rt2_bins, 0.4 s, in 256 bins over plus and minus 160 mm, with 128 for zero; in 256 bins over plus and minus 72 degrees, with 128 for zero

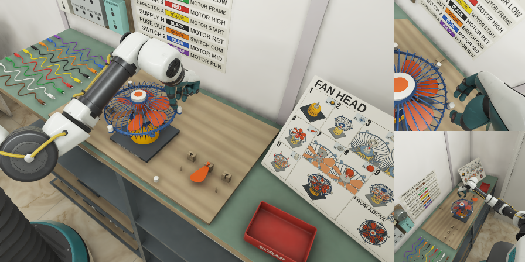R 544 -490 179, -1 0 -100, 99 13 -1, 25, tips 15 27 124, 24 66 125, 6 67 125, -10 41 66, -21 39 60. Base. Camera 18 -861 731, 60 35 -72, 52 -85 1

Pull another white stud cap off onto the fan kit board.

0 131 129 126 128 128 131 190 128 128 128 128 128 128 128 128 128 128 128 128 128 128 128 128 128 128
